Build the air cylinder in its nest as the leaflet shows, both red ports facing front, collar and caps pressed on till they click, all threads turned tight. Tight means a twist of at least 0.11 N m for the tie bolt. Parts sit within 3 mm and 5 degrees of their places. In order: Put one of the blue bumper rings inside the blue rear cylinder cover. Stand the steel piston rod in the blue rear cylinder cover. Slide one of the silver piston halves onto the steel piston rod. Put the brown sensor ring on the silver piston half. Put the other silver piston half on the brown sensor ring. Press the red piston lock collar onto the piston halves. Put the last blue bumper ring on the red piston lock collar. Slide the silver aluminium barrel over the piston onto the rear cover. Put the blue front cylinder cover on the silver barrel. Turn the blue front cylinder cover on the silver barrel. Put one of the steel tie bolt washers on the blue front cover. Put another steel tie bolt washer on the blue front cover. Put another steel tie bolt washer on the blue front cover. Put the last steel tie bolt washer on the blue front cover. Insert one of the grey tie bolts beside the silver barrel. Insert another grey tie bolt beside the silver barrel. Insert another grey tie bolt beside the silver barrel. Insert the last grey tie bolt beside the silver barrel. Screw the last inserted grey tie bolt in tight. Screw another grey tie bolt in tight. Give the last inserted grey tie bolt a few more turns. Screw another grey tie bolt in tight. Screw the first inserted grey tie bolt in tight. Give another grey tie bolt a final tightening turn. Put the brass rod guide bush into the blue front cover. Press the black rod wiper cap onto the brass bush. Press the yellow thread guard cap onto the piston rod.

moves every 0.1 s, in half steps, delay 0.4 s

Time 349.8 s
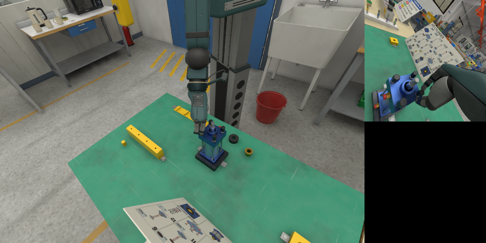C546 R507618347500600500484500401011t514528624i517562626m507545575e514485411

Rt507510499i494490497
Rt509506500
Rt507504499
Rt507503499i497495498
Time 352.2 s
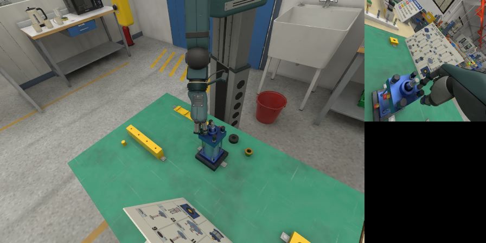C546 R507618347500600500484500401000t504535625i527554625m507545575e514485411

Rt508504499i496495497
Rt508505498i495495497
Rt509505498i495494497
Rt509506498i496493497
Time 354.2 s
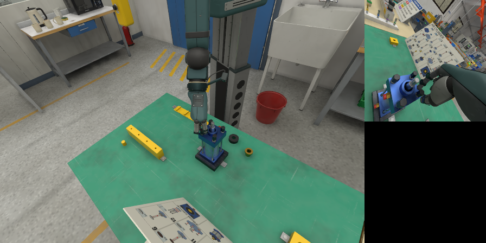C546 R507618347500600500484500401000t505537624i527553625m507545575e514485411

Rt509504498i496495497
Rt509505498i495494497
Rt509506498i496494497
Rt508507498i496493497
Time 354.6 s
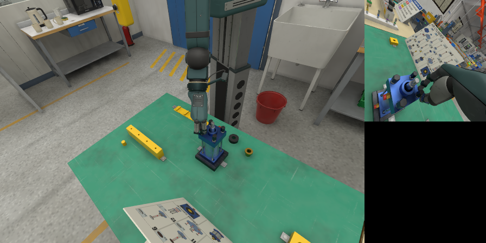C546 R507618347500600500484500401000t507537624i524554626m507545575e514485411

Rt507508498
Rt504498500i498501500
Rt502495500i499504500
Rt501494500i499505500
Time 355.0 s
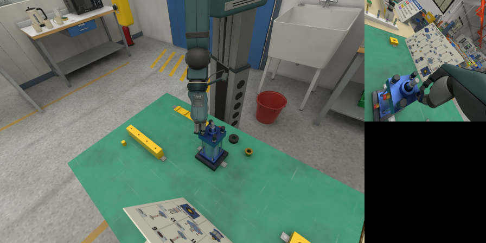C546 R507618347500600500484500401003t512533624i519557626m507545575e514485411

Rt497496500i502504500
Rt492499500i507501500
Rt488504500i512497500
R500500500t488506500i512494500
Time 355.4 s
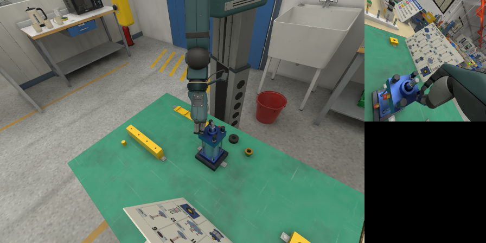C546 R507618347500600500484500401007t516530625i516560626m507545575e514485411

Rt493507500i506493500
Rt501508499i499492499
Rt507510499i495490498
Rt508509498i494490497
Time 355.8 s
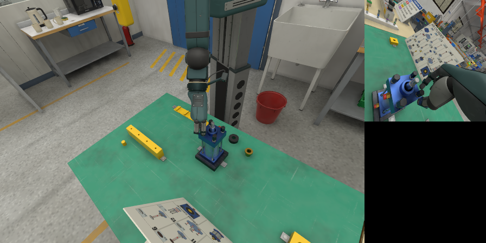C546 R507618347500600500484500401009t507529625i525561626m507545575e514485411

Rt507504500i496494498
hold
Rt508503499i497495497
Rt508504498i496495497
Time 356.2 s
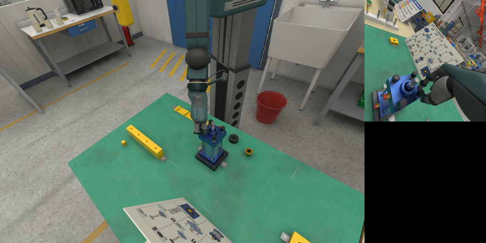C546 R507618347500600500484500401000t505537624i527553625m507545575e514485411

Rt509505498i495495497
Rt509505498i495494497
Rt509506498i496493497
hold
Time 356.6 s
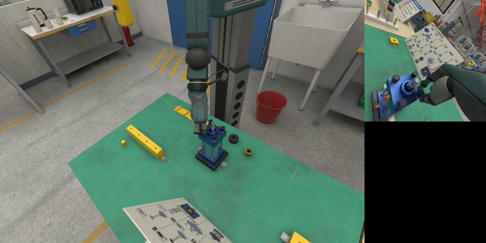C546 R507618347500600500484500401000t508536624i524554626m507545575e514485411

hold
Rt502497500i498503500
Rt502494500i498506500
Rt500495500i500505500
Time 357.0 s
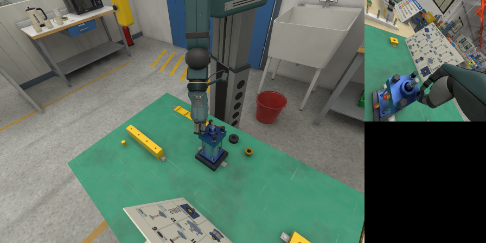C546 R507618347500600500484500401003t513533624i518557626m507545575e514485411

Rt495497500i505503500
Rt489502500i510498500
Rt487505500i512495500
Rt491507500i509493500
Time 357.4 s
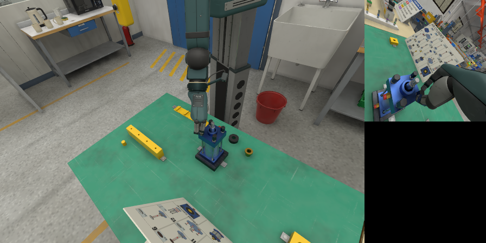C546 R507618347500600500484500401007t516531624i516560625m507545575e514485411

Rt498508499i502493499
Rt505509499i496491498
Rt508510499i494490498
Rt508505500i496494499
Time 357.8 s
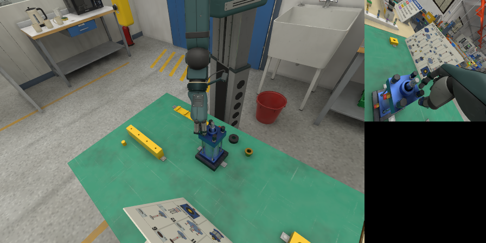C546 R507618347500600500484500401007t505530625i527559626m507545575e514485411

Ri497495498
Rt507503499i496495497
Rt508504498i496495497
Rt508504498i495495497
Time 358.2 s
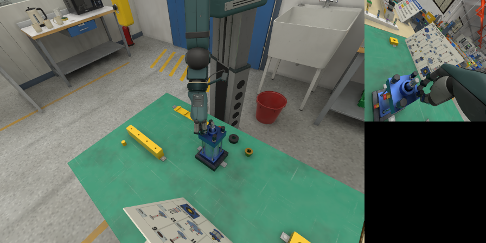C546 R507618347500600500484500401000t506538624i526553625m507545575e514485411

Rt509505498i496494497
Rt509506498i496494497
Rt508507498i496493498
Rt507508498
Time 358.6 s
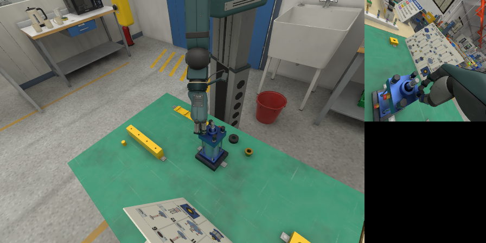C546 R507618347500600500484500401000t508536624i523554625m507545575e514485411

Rt503498500i498502500
Rt502495500i500504500
Rt501494500i500505500
Rt496496500i503503500
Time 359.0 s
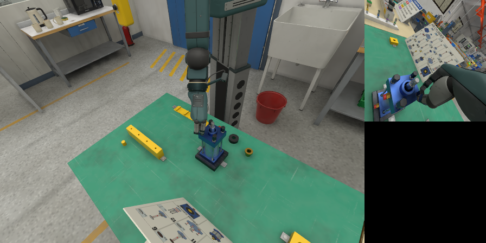C546 R507618347500600500484500401003t514533624i517557626m507545575e514485411

Rt491500500i508500500
Rt487504500i512496500
Rt489506500i511494500
Rt495507500i505493499
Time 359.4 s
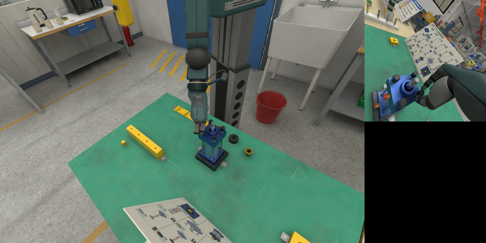C546 R507618347500600500484500401009t517529624i516561626m507545575e514485411

Rt502509499i498492498
Rt507510499i494490497
Rt509506499i495493498
Ri496495499
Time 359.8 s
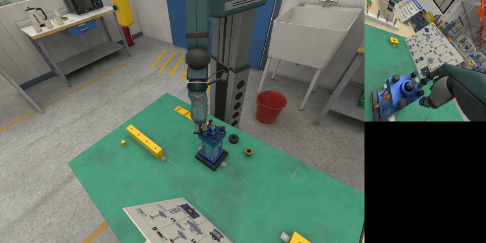C546 R507618347500600500484500401005t503531625i529558626m507545575e514485411

hold
Rt507504499i496495498
Rt508505498i496495497
Rt508505498i495495497
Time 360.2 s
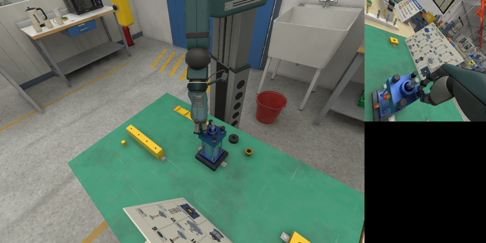C546 R507618347500600500484500401000t506537624i525553625m507545575e514485411

Rt509506498i495494497
Rt509507498
hold
Rt504499500i498501500
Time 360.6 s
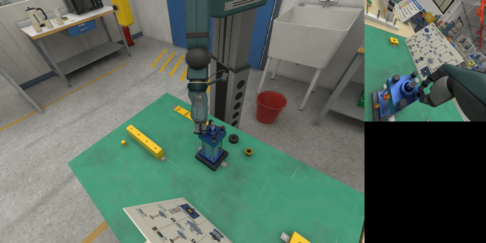C546 R507618347500600500484500401000t509535624i522555626m507545575e514485411

Rt502496500i498504500
Rt502494500i499505500
Rt499495500i502504500
Rt493498500i506501500
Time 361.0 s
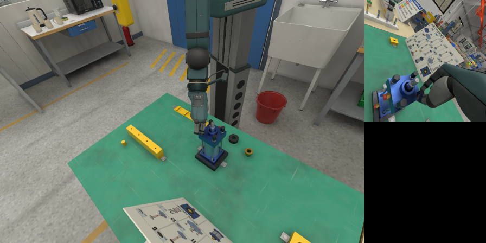C546 R507618347500600500484500401003t515533624i517557626m507545575e514485411

Rt488503500i511497500
Rt487506500i511494500
Rt492507500i507494500
Rt500508500i501493499
